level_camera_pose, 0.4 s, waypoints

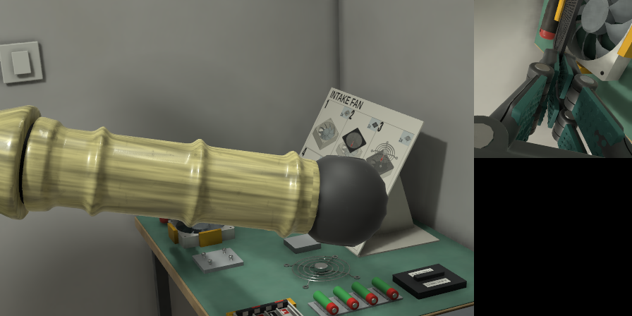R -155 542 1480, -34 48 81, 17 88 -45, 3. Base. Camera 631, -2 28 96, 100 6 0
R461635620466548581517588455003 B500500500

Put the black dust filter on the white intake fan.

R461636621467548581517588455020
